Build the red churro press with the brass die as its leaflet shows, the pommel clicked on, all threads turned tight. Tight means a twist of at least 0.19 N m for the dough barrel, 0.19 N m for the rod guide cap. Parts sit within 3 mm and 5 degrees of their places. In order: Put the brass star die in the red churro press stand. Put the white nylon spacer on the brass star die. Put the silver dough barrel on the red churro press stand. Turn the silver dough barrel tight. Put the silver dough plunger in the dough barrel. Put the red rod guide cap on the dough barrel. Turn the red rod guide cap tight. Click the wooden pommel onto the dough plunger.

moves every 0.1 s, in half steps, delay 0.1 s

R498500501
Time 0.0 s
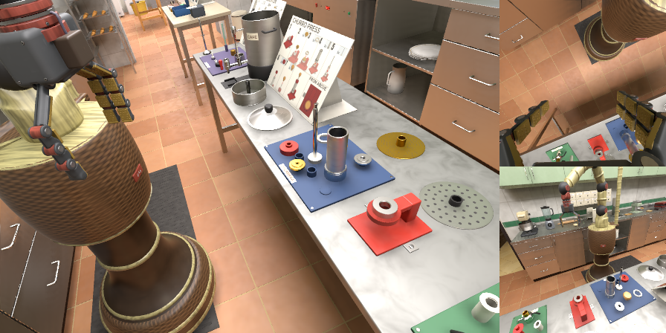C540 R434557338500600500506500600132e368440402

B502499500
B508497500
B517495500
B526492500
B532490500
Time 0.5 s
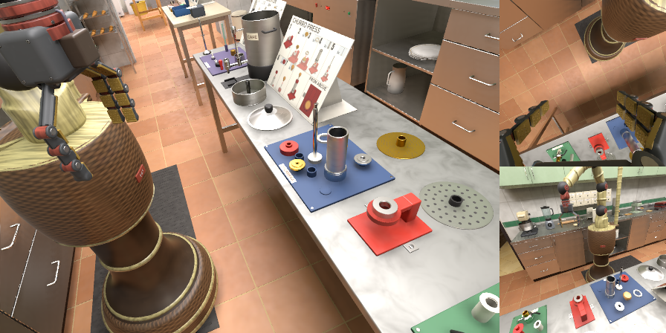C540 R440557336500600500506500600132e374440400

R500504500 B537488500
B541487500
B543487500
B543487501
B540488501
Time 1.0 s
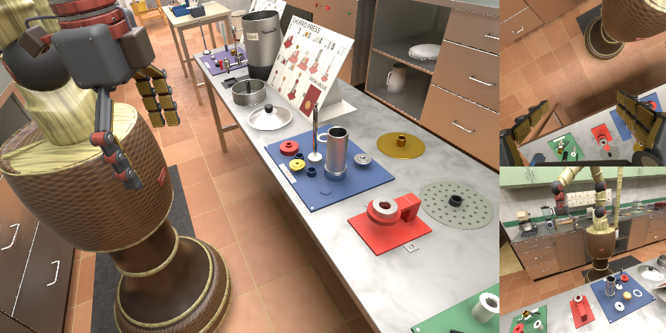C540 R462557331499600499506501600132e394440392

B536489500
B529490499
B522492500
B513496500
hold
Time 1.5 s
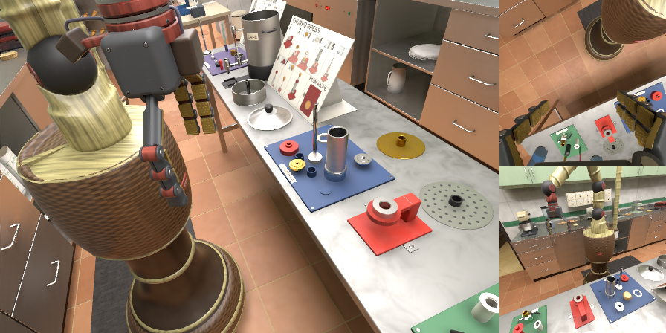C540 R473557323500600500506500600132e404439390

hold
hold
hold
R500500500
hold
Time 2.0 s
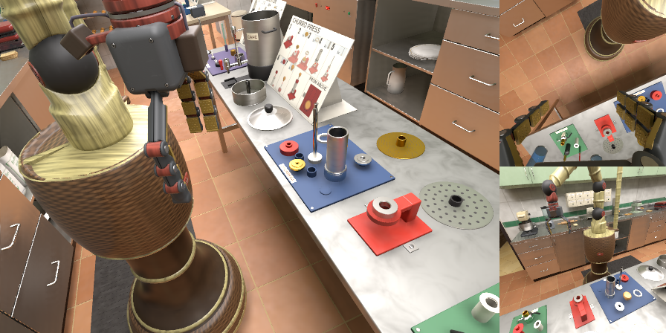C540 R473557323500600500506500600132e405439389

hold
R504502514500498500500
R511506524500496500500
R521512542500486500500
R529516556500476500500
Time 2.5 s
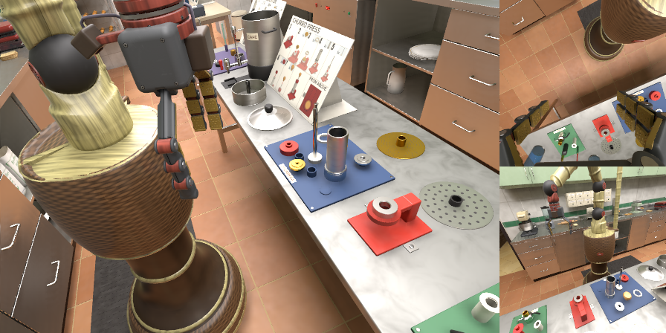C540 R476559327500600500502500600132e405439390

R536518567500468500500
R539518568499464498500
R539520568501462498500
R536520567502460499500
R538520566502460499500
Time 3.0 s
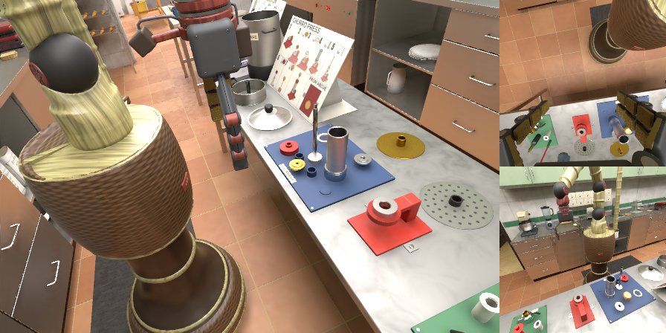C540 R486564344499600499471501596132e408439393

R538520566501462498500
R539520568501462498500
R539520568502462499500
R539520568502460499500
R538520566502460499500
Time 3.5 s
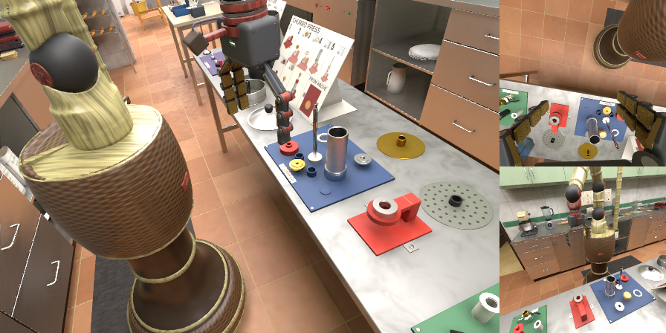C540 R497569361499600499440500580132e414441395

R538518566501462498500
R538520566501462498500
R538520566501462498500
R538520566502460499500
R538520564502460499500
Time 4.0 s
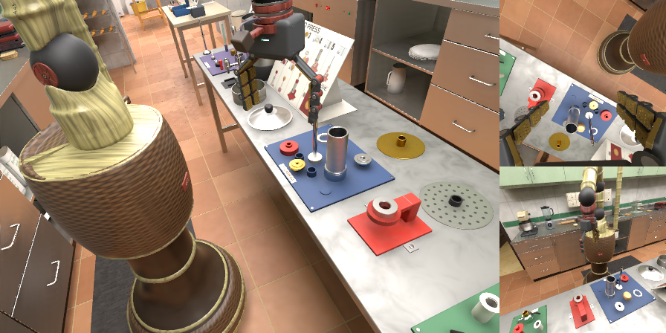C540 R507575378499600499417500555132e422443398

R538520564502462499500
R538520564502462499500
R540518566503462497500
R538520566503462497500
R538520564501464498500
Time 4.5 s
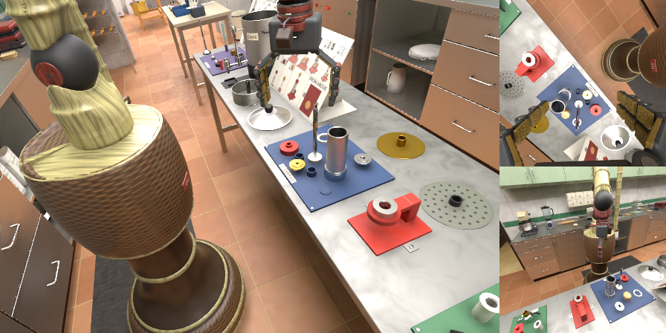C540 R518580395500600499403500524132e431447402

R531518556502474499500
R527514547502484499500
R516508529502492499500
R507502513
hold
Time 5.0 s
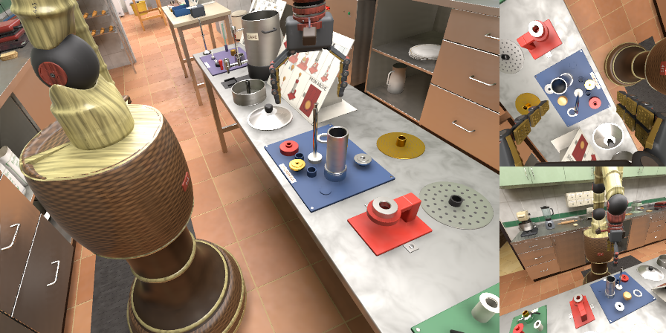C540 R524584405499600499400499510132e438450406

hold
hold
hold
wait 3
R495496497
hold
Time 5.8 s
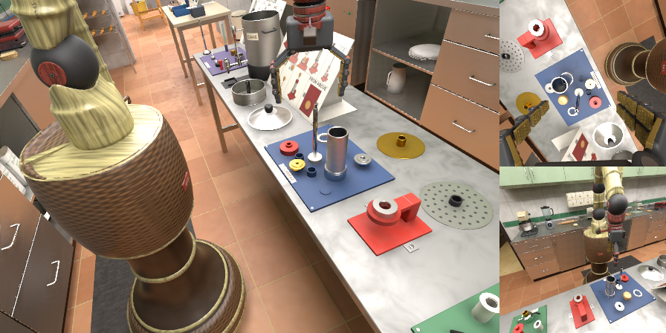C540 R524583405499600500401500510132e438450406

hold
hold
R492500500499496498460
R487500499499490498460
R482500501500482500460
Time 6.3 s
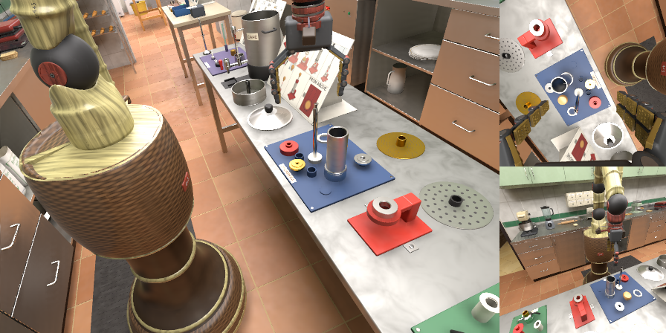C540 R523584405500600500400500507132e437449406

R480500501500476500500
R476504504500472500500
R476504504500470500460
R476504502500470500460
R476504502502470499460
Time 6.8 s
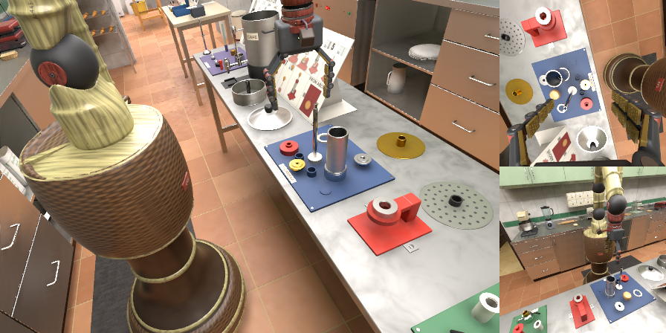C540 R518585406500600499402500483108e434448406

R476508502502470499460
R478508502500472500462
R480510501500472500500
R482512503500472500500
R488516501500478500500
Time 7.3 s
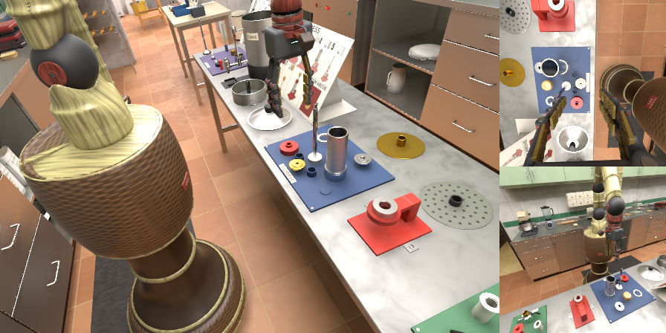C540 R514587407501600500409500458062e432448407

R492520500500486500500
R494538500
R498558499
R500582500
R504600501
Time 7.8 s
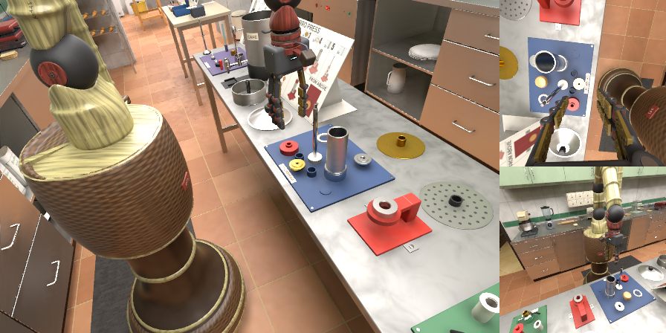C540 R513599408500600500412500453061e439453407

R505608505
R505604505
R507584504
R505564503
R503536503
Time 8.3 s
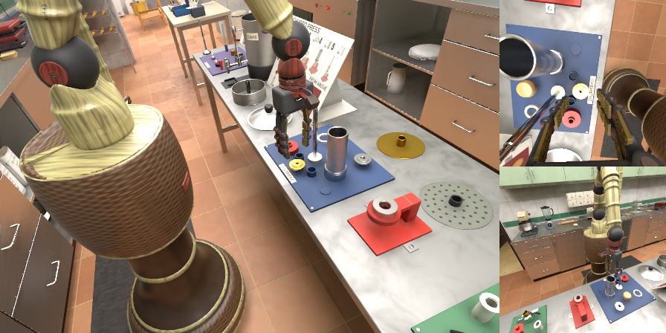C540 R516623409500600500412500453061e455466408

R498518501
hold
hold
hold
hold
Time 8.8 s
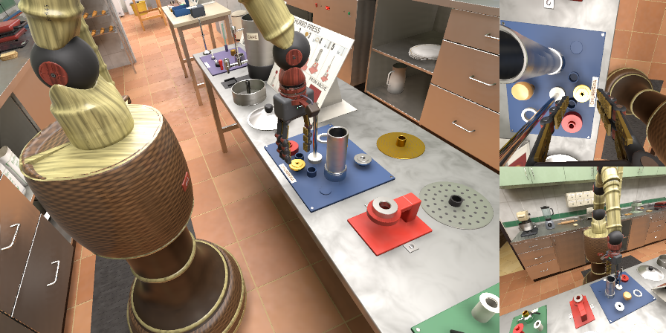C540 R516626409500600500412500453061e456467408

R499506498
R498514501
R498528501
R498536501
R497538497
R497530497
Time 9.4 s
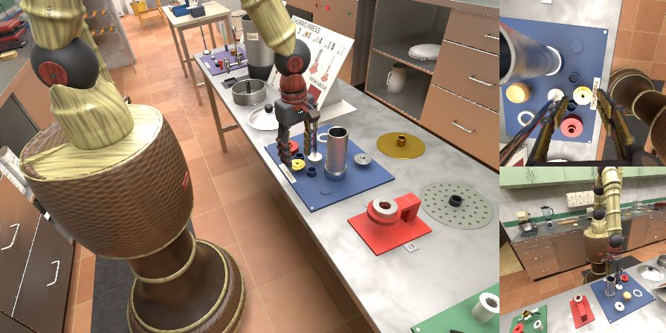C540 R516632410500600500412500453061e461472408

R498516499
R496506499
hold
hold
R499498498
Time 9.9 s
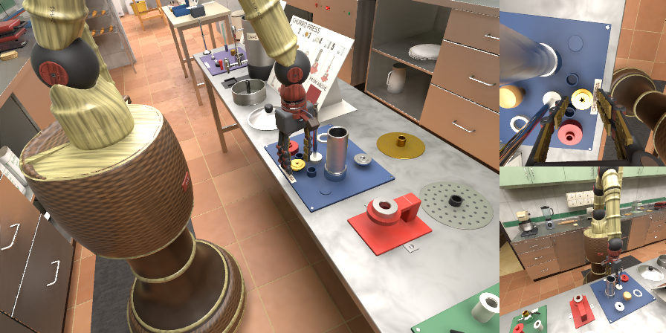C540 R516635409500600500412500453061e462474408

hold
hold
R498498499500500500474
hold
hold
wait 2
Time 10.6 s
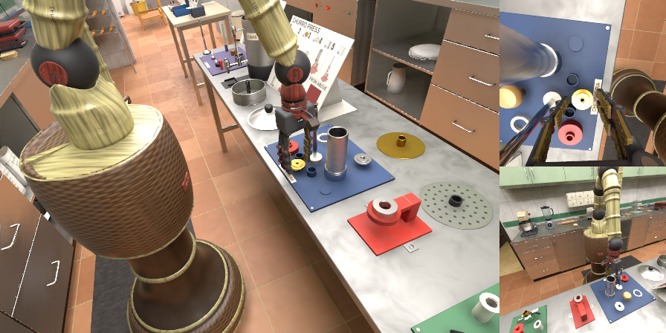C540 R516635409500600500412500453055e462474408

hold
hold
hold
hold
hold
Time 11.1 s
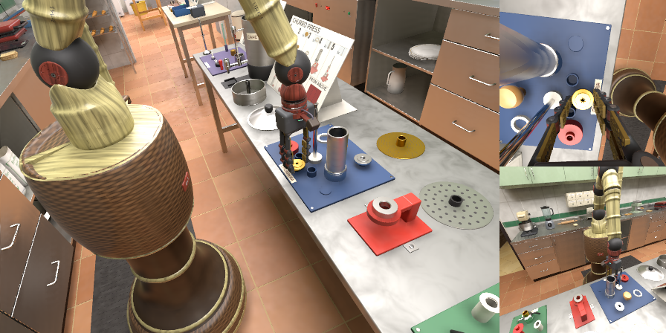C540 R516635409500600500412500453046e462474408

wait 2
R498488499
R498476499
R499456498
R498442499
R498418499
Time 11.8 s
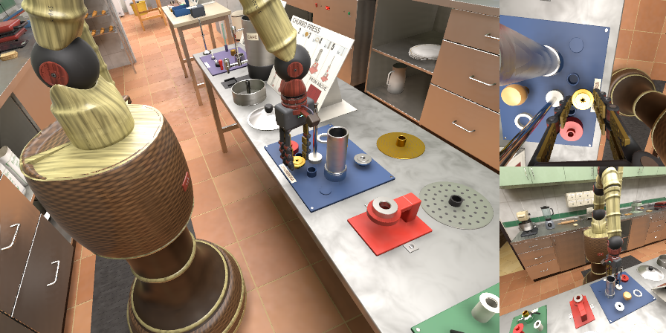C540 R516630409501600500412500453046e458469408

R501402496
R509390485
R516392473
R529402455
R542418439
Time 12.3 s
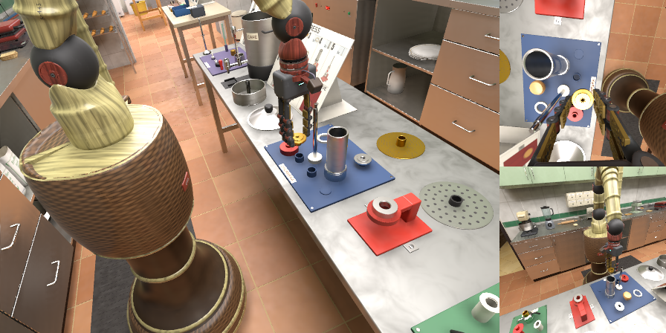C540 R518605406501600500412501453046e444456406

R552440422
R557458412
R560478407500500500500
R562492407
R562508407
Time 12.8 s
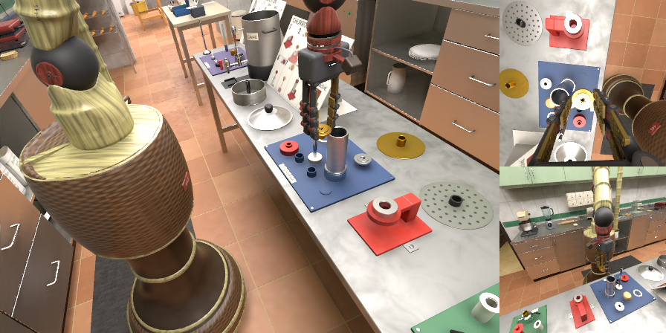C540 R532594386500600501412500453046e450458396

R560516407
R558524408
R557530410
R554540415
R552542422
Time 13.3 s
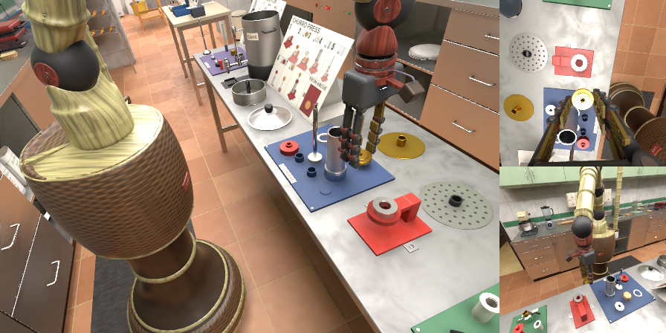C540 R548599363499600501412500453046e463471385

R540540440
R527534460
R511520480
R502510493
hold
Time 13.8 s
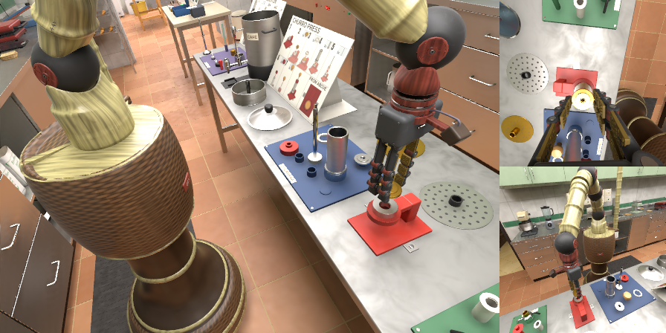C540 R556608351500600500412500453046e470479379

hold
hold
hold
hold
hold
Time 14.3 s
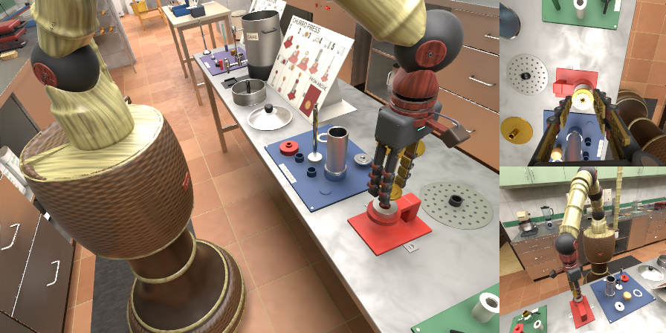C540 R556608351500600500412500453046e470479379

R497496505
hold
hold
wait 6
R498508501
R496518499
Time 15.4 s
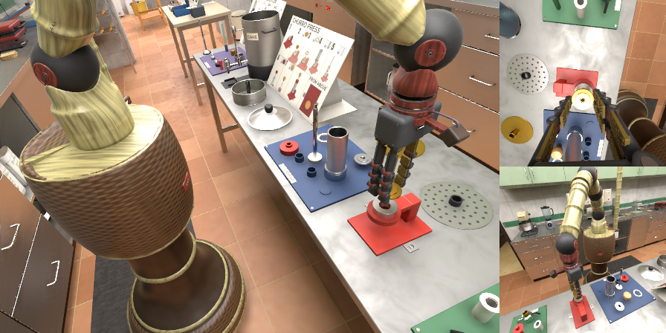C540 R556608351500600500412500453046e470479379

R496528499
R498528499
R496526501
R496520501
R496514501
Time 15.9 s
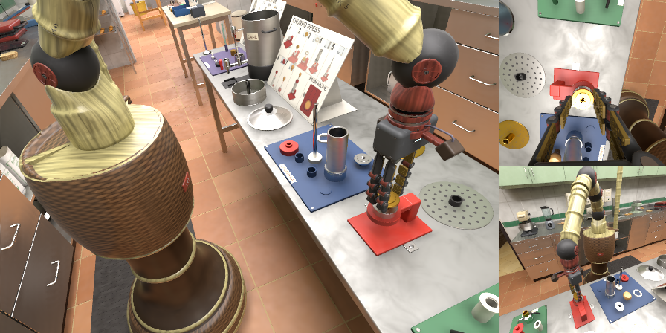C540 R556615351500600500412500453046e472483378

R498514501
R498512501
R498508501
R496502501
hold
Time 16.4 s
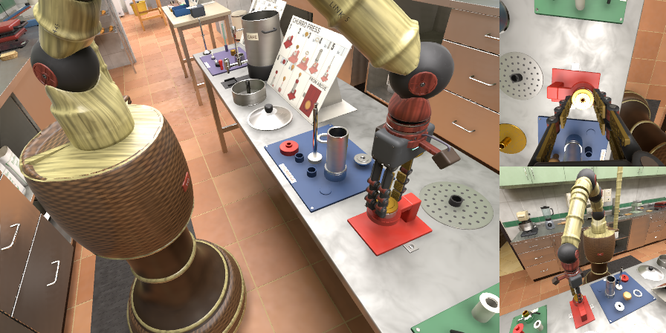C540 R556619351500600500412500453046e473485378

hold
R496500501500500500514
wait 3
R498500501
hold
hold
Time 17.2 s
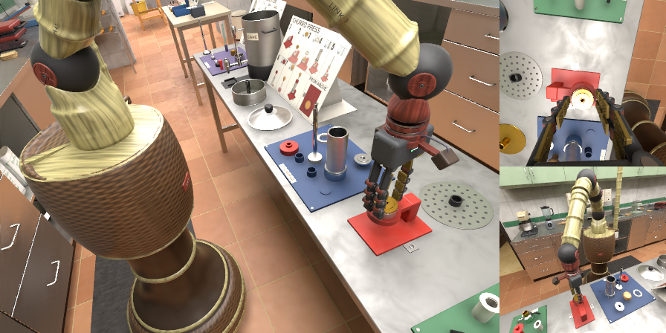C540 R556619351500600500412500453060e473485378

hold
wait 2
R497486503500500500510
R497474505
R495458520
R490450542
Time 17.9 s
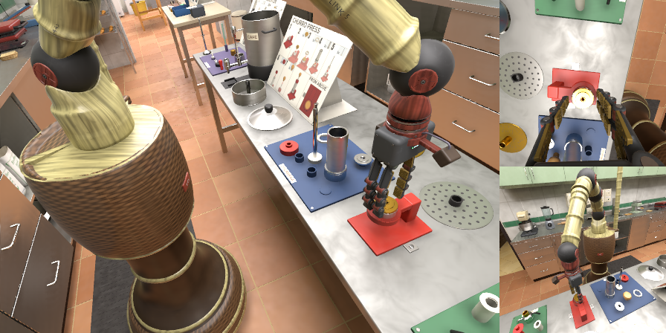C540 R556616351500600500412500453062e472482379

R489438567
R486434587
R485434599
R482438604
R482444604
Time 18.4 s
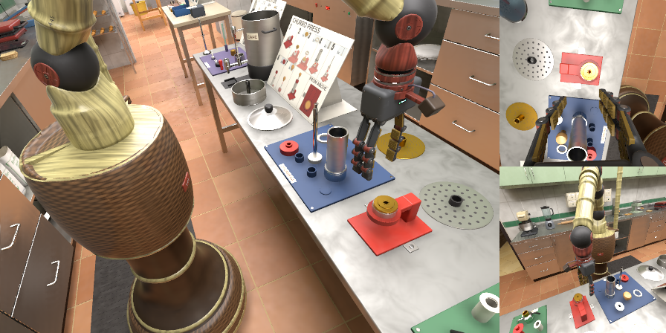C540 R553601370501600500412500453070e464470391

R482448604
R483452606
R484456610
R482464612
R482470612
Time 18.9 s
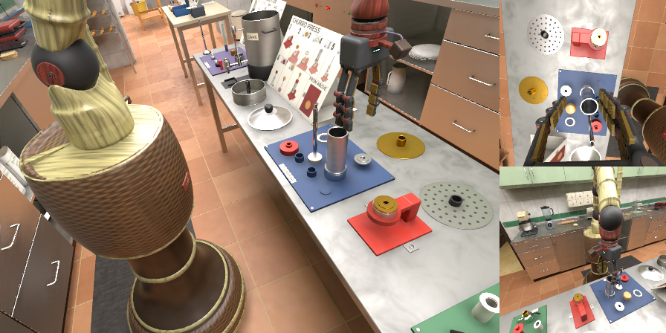C540 R550589398500600499412500453070e457462404

R481482615
R481492615
R480514613
R481534607
R483560593
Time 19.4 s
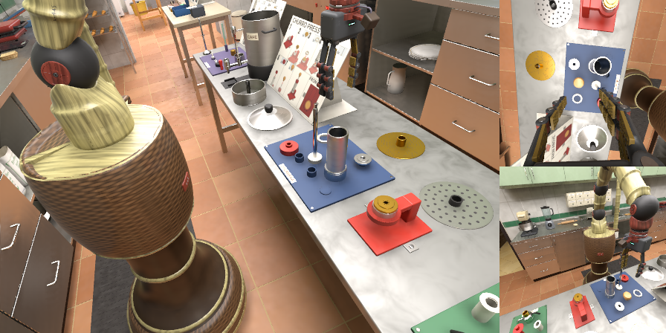C540 R545588427500600499412500453070e455461417

R485578576
R488596555
R491606536
R494612518
R496610507
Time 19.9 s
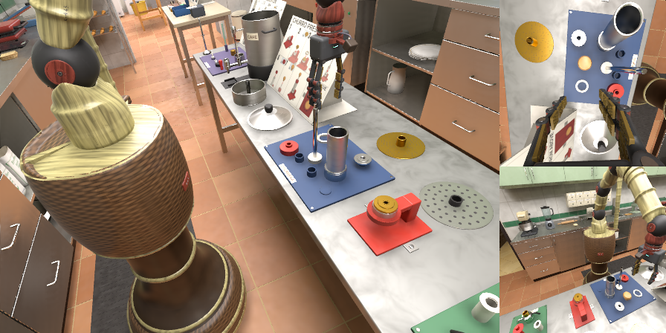C540 R543610443499600500412499453070e464473425

R496592501
R498568499
R497540497
R497518497
R497504497
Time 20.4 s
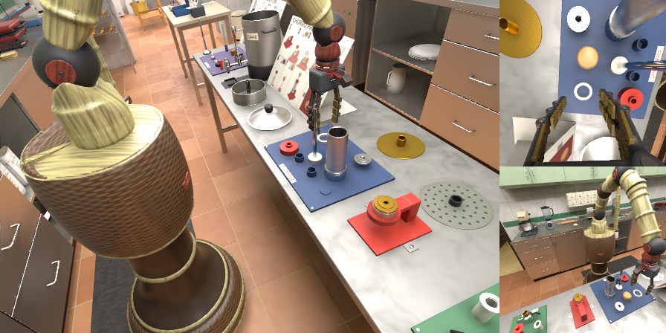C540 R543629444500600500412500453070e470482427

hold
hold
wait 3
R497498497
hold
hold
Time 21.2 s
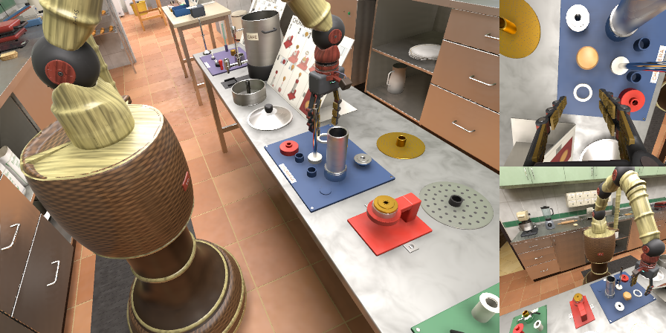C540 R543629443500600500412500453070e470482426

hold
R499504496500500500492
R498514494
R497530495
R497540497
R497538497
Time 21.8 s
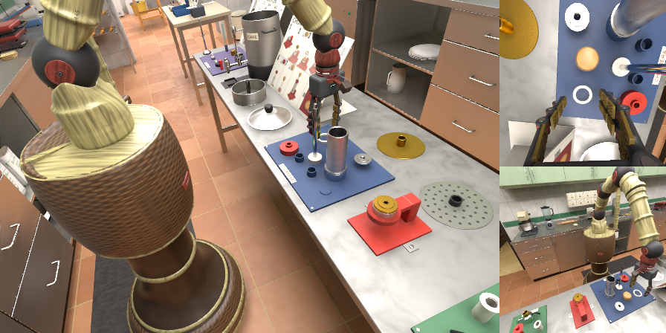C540 R543634443499600500412500453069e473486427

R498526499499500498500
R498514499
R498506499
hold
hold
